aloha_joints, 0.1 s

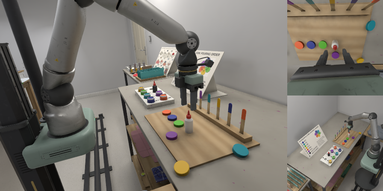R joints 44 29 29 103 -17 53 -12, 510 -188 130, 0 0 -100, 7 -100 0, 48. Torso joints 492. Base. Camera 208 -686 383, 24 91 -33, 95 -29 -11
[0.765, 0.499, 0.498, 1.789, -0.291, 0.927, -0.210, 0.44, 0.492, 0.000, 0.000, 0.000]

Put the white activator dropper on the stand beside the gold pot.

[0.747, 0.538, 0.476, 1.813, -0.314, 0.866, -0.192, 0.44, 0.492, 0.000, 0.000, 0.000]
